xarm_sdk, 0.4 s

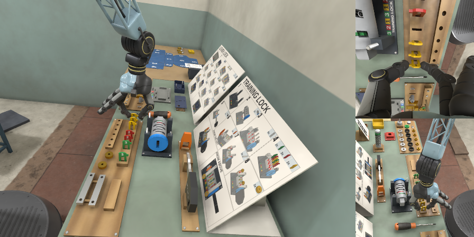R 660 135 50, -4 1 -100, -98 18 4, 26, tips 0 -26 176, 30 124 158, 0 24 177, -30 124 158. Camera 637 -550 487, 24 80 -54, 97 -21 12
arm.set_servo_cartesian([660.1, 135.3, 50.1, 177.8, 0.0, -100.7])
arm.set_gripper_position(147)
arm.move_thumb(0.0, -26.0, 176.0)
arm.move_index(30.3, 123.9, 157.8)
arm.move_middle(0.0, 23.7, 177.4)
arm.move_ring(-30.3, 123.8, 157.5)

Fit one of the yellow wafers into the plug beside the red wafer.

arm.set_servo_cartesian([660.0, 135.0, 63.5, 177.8, 0.0, -100.7])
arm.set_gripper_position(51)
arm.move_thumb(0.0, -14.1, 171.5)
arm.move_index(30.3, 110.0, 168.5)
arm.move_middle(0.0, 7.4, 171.7)
arm.move_ring(-30.3, 111.0, 167.5)
